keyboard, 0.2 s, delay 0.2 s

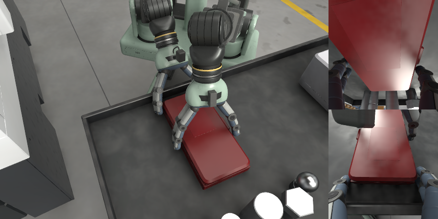R 43 518 406, 26 72 -65, -90 -7 -43, 126, tips 0 -75 145, 12 72 147, -12 72 147. L 94 499 285, 7 91 -40, 98 1 19, 126, tips 0 74 146, 12 -73 147, -12 -73 147. Camera 1423, -1 81 59, 100 1 0

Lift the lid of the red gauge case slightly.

R> x27 thumb 0 2 2 index 0 -1 1 middle 0 0 1 L> x23 thumb 0 2 2 index 0 -1 1 middle 0 -1 1
